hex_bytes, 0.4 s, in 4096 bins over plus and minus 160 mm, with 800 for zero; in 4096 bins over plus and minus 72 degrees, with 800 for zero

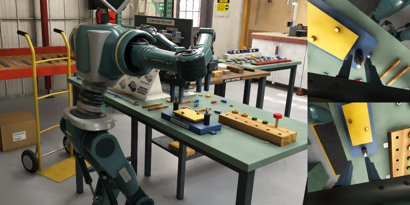R 207 326 1343, 0 100 -1, 81 0 58, 31. L 116 421 1506, 0 100 0, -83 0 55, 31. Base. Camera 506, 1 28 96, 100 -3 0

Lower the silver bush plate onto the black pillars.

84C84781A8008008005A577F980476800800800B87800800800
